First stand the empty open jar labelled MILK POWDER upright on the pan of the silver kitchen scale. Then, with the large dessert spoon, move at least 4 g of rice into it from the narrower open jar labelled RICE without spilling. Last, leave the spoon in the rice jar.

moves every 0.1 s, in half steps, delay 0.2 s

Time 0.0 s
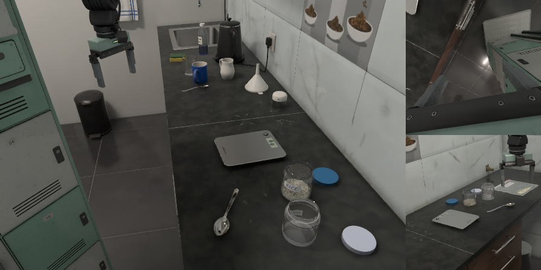C534 R430592463500600500441500419110e414482396

hold
R500498500
Re499504496
Re495510493
R497498499e494514489
Re493516488
Re491518488
Re492518490
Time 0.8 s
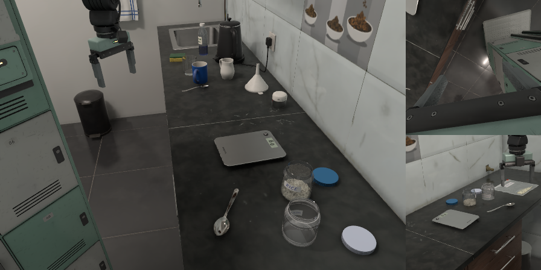C534 R431592463500600500441500419110e413484395

R498500501e495516491
Re496512495
R500500500
hold
hold
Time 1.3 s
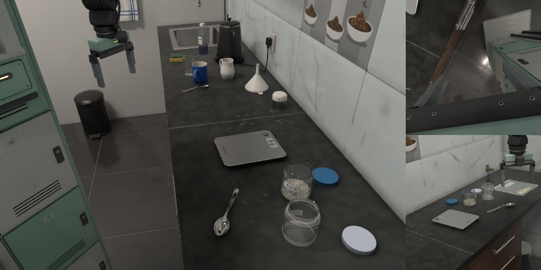C534 R430592463500600500441500419110e412488393

hold
R519506482499496496500
R542512463497492492500
R568520443498486488500
R585526430497482486500
R596528420496482484500
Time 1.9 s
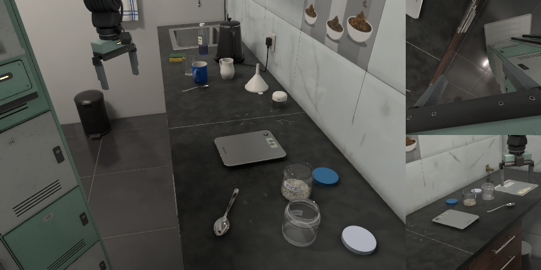C534 R435593459503600499443501418110e413488391

R598528419496482482500e527504462
R598526419496480482500e529506464
R598528419496480482500e528508466
R600528418496480482500e527510469
R598528419496480482500e528514471
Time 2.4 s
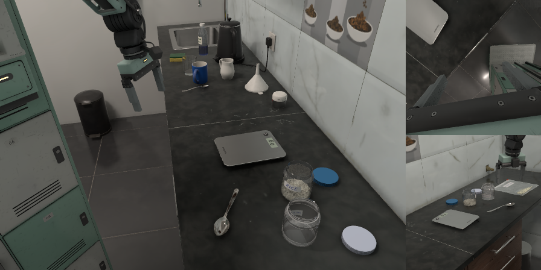C534 R460601440517599498458505409110e420489382

R599526421496482482500e528516471
R599526421496482482500e530520472
R599526421496480482500e532524471
R598526419496480482500e532526471
R598528419496480482500e532532471
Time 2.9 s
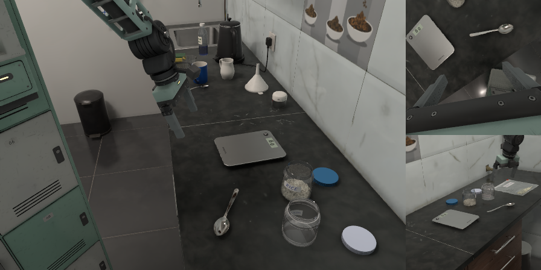C534 R487608419532595499476507403110e427493374

R597526422496482482500e532536471
R597526422496482482500e532538471
R597524422496480482500e535542468
R599524421495480481500e536548463
R598526424495480481500e536556459
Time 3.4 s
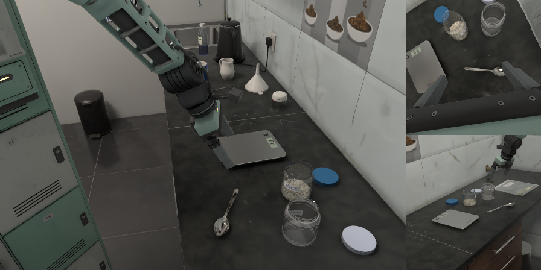C534 R513616398546589502495505400110e437501366

R598530424498482482500e537566455
R591534430498484484500
R573556450498488488500
R549574476497492492500
R528570496
